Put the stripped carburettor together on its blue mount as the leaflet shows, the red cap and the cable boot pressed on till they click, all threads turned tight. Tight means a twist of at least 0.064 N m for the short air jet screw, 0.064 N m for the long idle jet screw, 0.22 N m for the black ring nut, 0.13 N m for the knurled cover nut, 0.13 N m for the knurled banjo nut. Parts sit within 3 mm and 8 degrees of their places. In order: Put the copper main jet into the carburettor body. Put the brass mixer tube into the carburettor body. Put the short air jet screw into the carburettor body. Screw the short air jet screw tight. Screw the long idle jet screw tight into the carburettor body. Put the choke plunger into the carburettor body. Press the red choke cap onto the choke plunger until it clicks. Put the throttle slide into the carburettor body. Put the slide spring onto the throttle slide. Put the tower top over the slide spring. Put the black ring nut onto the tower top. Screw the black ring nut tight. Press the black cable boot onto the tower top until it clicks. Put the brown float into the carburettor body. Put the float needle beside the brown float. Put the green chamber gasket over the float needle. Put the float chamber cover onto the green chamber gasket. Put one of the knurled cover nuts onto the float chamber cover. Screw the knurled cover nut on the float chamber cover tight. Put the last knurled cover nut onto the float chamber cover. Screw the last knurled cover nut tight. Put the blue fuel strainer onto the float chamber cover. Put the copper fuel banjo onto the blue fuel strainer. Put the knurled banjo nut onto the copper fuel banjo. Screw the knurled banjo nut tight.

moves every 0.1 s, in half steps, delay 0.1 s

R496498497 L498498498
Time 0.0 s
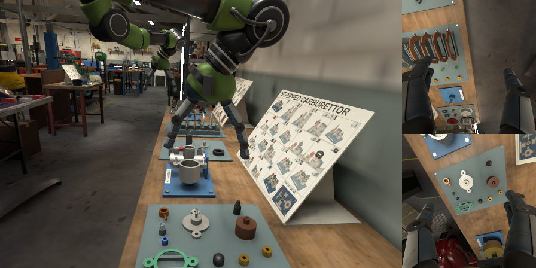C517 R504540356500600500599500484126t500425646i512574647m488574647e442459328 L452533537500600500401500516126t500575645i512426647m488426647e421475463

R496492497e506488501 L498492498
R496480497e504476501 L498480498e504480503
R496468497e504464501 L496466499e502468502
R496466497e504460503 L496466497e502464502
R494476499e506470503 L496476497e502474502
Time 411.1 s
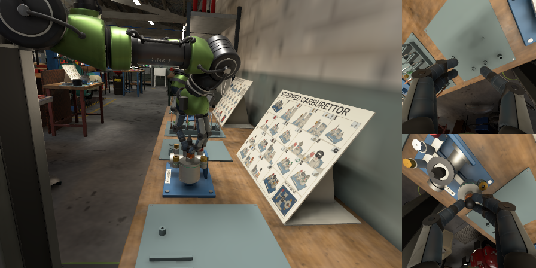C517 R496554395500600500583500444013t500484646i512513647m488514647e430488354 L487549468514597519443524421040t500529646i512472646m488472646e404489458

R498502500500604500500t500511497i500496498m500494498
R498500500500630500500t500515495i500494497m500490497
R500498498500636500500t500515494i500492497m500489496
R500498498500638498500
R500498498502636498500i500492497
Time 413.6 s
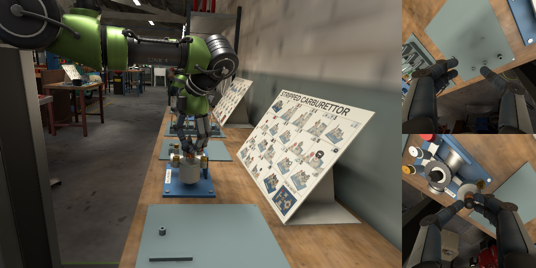C517 R496554395500600501582500443014t500484645i512514646m488514646e429488354 L488549468514597519443524421040t500529646i512472646m488472646e404489458

Rt500499500i500495500m500501500
R498500498498530500500t500501500i500499500m500499500
R500502500498576500500t500506498i500497498m500495498
R500502500500616500500t500510496i500494497m500492497
R500500500500632500500t500513495i500492497m500490496
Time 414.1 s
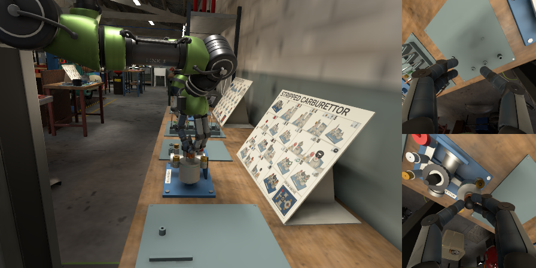C517 R496555395500600499557499418010t500485645i512512646m488513646e425488352 L488549468514597519443523421040t500529646i512472646m488472646e404489458

R500498498500638500500t500512495
R500498498500638498500
R500498498502634498500
R498498498502628496500
R500498498502606496500
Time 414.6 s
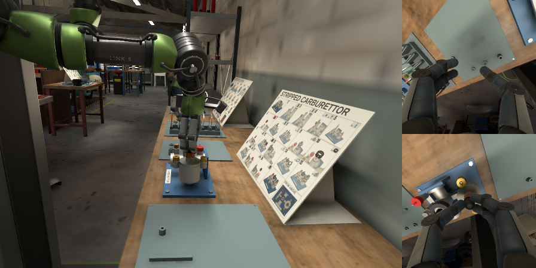C517 R496555395499600499456499410009t500485645i512511646m488513646e410489346 L487549468514597519443523421040t500529646i512472646m488472646e404489458

R500498500502566496500
Rt500507497i500496498m500494498
R498496500t500501500i500499500m500499500
R498494500498486498500t500498500i500501500m500501500
R498496500498448500500t500497500i500502500m500502500
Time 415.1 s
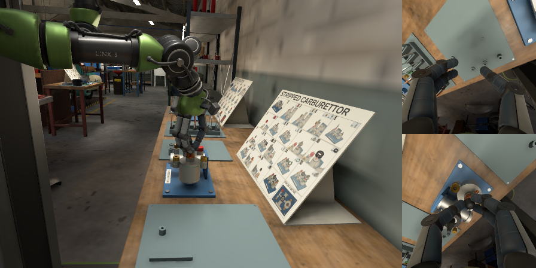C517 R496555395500600500434500425012t500484645i512512646m488514647e407489345 L488549468514597519443524421040t500529646i512472646m488472646e405489458

R498496500500412500500i500503500m500503500
R496498500500386500500
R496498502502372500500i500501500
R498498502502366500500
R498498500502364502500
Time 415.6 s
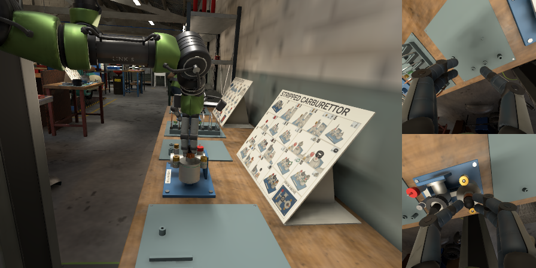C517 R496554395501600499513499401017t500482645i512514646m488517647e417489349 L487549468514597519443524421040t500529646i512472646m488472646e404489458

R498498498500364502500i500502500
R496498498500368502500t500502501i500498501m500496500
R496500500500406502500t500504501i500496501m500495500
R496500500500452502500t500504500m500495500
Rt500500499m500498500
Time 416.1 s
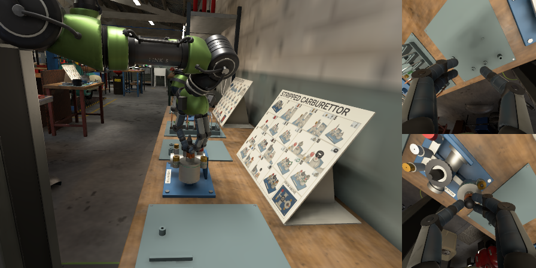C517 R496554395501600501583500444012t500484646i512513647m488514647e429488354 L488549468514597519443524421040t500529646i512472646m488472646e404489458

R498502498498502502500t500505498i500496498m500496498
R498502498498544500500t500510496i500492496m500493497
R500502500498590500500t500514495i500490495m500490496
R498500500500622500500
R500500500502634500500i500492497
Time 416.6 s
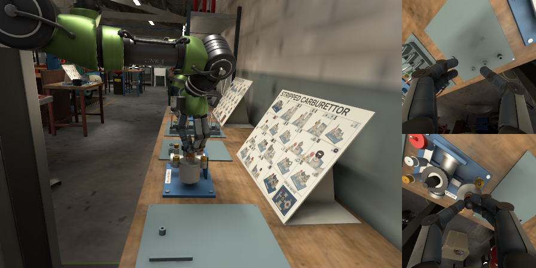C517 R496555395500600499551499414009t500485645i512511646m488512646e424489352 L487549468514597519443523421040t500529646i512472646m488472646e404489458

R500500498502638498500t500512495
R500498498500638498500
R500498498500632498500
R500498498500626498500
R500498500502596496500
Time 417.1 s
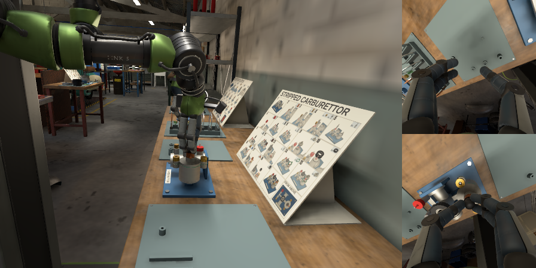C517 R496555395498600499451498413009t500485645i512511646m488512646e410489346 L487549468514597519443523421040t500529646i512472646m488472646e404489458

R500498500502552496500
hold
R498498500500504498500t500507497i500495498m500493497
hold
hold
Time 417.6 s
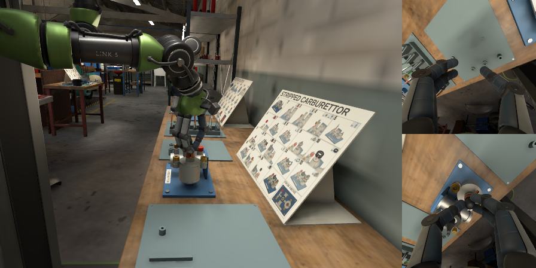C517 R496555395500600500432500426010t500485645i512511646m488513646e407489345 L488549468514597519443524421040t500529646i512472646m488472646e405489458

hold
Rt500504499i500497499m500497499
R498496500500494500500t500499500i500501500m500500501
R498496500500460500500t500498500i500502500m500502500
R498496500500422500500t500497500i500503500m500503500
R498498500500392500500
R498500500500376500500
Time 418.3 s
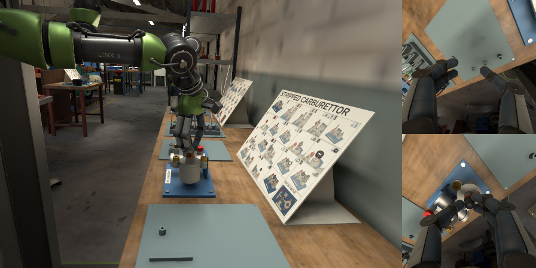C517 R496554395500600499458499409016t500482645i512514647m488515647e410489347 L487549468514597519443524421040t500529646i512472646m488472646e404489458

R498498500502368500500i500502500m500502500
R498498500502364500500t500501500i500503500
R496498500502362502500t500501500
R496498500500364502500t500500501i500499500m500499500
R496498500500394502500t500499500i500495500m500495500
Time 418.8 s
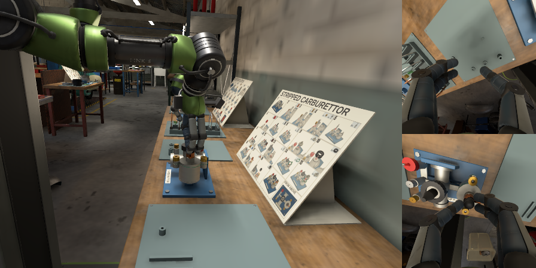C517 R496554395501600500557500418018t500482645i512517647m488518647e426488352 L488549468514597519443524421040t500529646i512472646m488472646e404489458

R496500500498440502500
R496502498498478502500i500495500m500495500
Ri500495500m500499500
R496500498500530502500i500498500
R498500500500576500500t500503499i500498498m500496498
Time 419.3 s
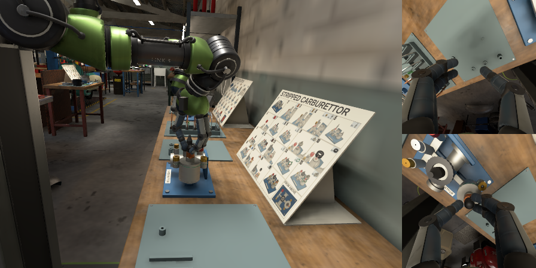C517 R496554395501600500583500444015t500481645i512512647m488513647e429488354 L487549468514597519443524421040t500529646i512472646m488472646e404489458

R498502500500614500500t500508497i500494497m500493497
R498500500500632500500t500512496i500492496m500490496
R498498500500638500500i500492497m500490496
R498498500500640500500m500490496
R498498500502634498500
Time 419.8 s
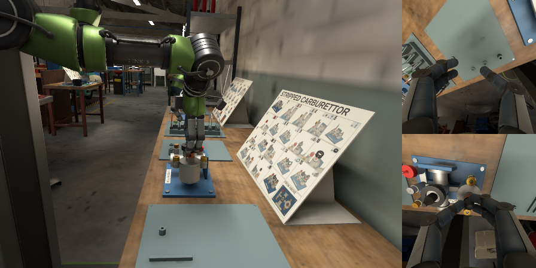C517 R496555395499600499507499400009t500484644i512509645m488512646e415489349 L487549468514597519443524421040t500529646i512472646m488472646e404489458

R498498500502628496500
R498498500502608496500m500490496
R500496502502566496500
Rt500506498i500496499m500494498
R500496502500508498500t500501500i500499500m500499500
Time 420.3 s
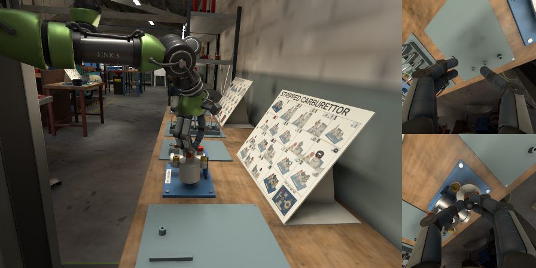C517 R496555395499600500434499425009t500484644i512509645m488512646e407489345 L487549468514597519443524421040t500529646i512472646m488472646e404489458

R498494502500488498500t500499500i500501500m500501500
R498496502500450500500t500497500i500502500m500502500
R498496502500414500500i500501499
R498498502500386500500
R498498502502372500500
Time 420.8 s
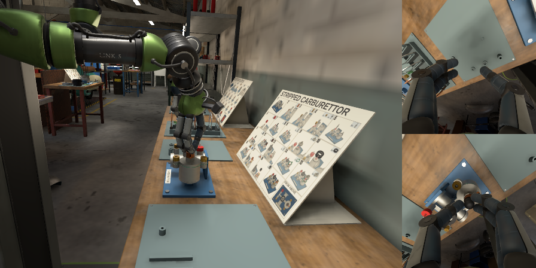C517 R496554395500600499462499407015t500481644i512512646m488515647e411489347 L487549468514597519443524421040t500529646i512472646m488472646e404489458

R498498500502364500500t500502500
R498498500502364500500t500503500
R496498500500364502500i500498499
R496498500500368502500t500497501i500502501m500497500
R496498498500406504500m500495500
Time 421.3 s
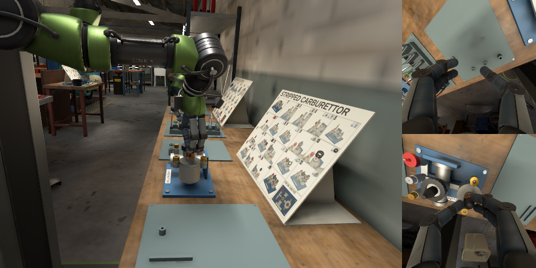C517 R496554395501600500562499422014t500483645i512513645m488515647e427488353 L488549468514597519443524421040t500529646i512472646m488472646e404489458

R496500498500452502500m500495500
Rt500504499i500498500m500497499
R496502500498502500500t500510497i500494498m500495497
R498502500498544502500t500513495i500491496m500492495
R500500500498590500500t500508497i500493497m500493497
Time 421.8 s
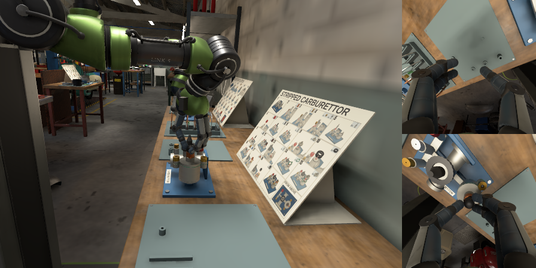C517 R496555395500600500582500443011t500484644i512513646m488512646e429488354 L487549468514597519443524421040t500529646i512472646m488472646e404489458

R500500500500622500500t500506498i500495498
R500498500500634498500t500507498i500495499
R500498500502636498500t500509497i500494498m500491497
R500498500502636498500t500510496i500493497
R500500498502632498500
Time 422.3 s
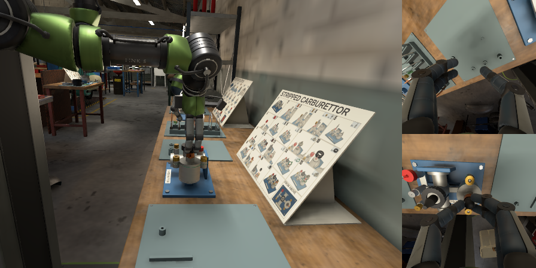C517 R496555395500600499500499400010t500485644i512512646m488512646e414489348 L487549468514597519443524421040t500529646i512472646m488472646e404489458

R500500498500624498500
R500498500500594496500i500493498
R500498500502552496500
R500498500t500508497i500495498m500492497
Rt500506498i500495498m500493497
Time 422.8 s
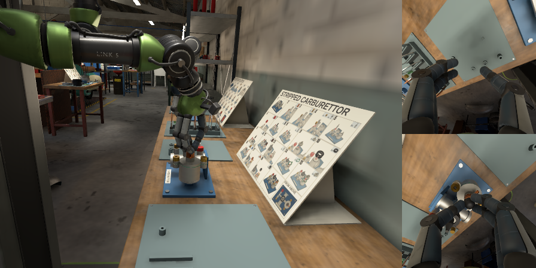C517 R496555395500600500433500426010t500485644i512512646m488512646e407488345 L487549468514597519443524421040t500529646i512472646m488472646e405489458

hold
Rm500492497
Rt500503499i500497499m500496499
R500496500t500499500i500501500m500500501
R500496500498474500500t500498500i500502500m500502500
R498496500498436500500
